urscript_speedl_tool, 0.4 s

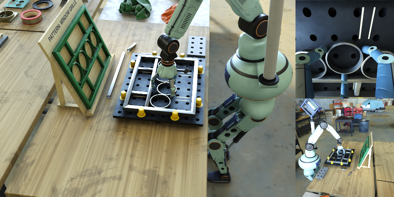R 83 1043 1242, 0 100 0, -62 0 -79, 98, tips 0 -58 147, 50 28 147, -49 27 147. Base. Camera 1098, 0 67 75, 100 1 0

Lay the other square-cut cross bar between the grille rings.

speedl(in_tool([0.000, 0.000, -0.043, 0.00, 0.00, 0.00]), a=5)
rq_move(76)
set_thumb([0.000, 0.000, 0.000])
set_index([0.000, 0.003, 0.000])
set_middle([0.001, 0.002, 0.000])
set_base([0.000, 0.000, 0.000])
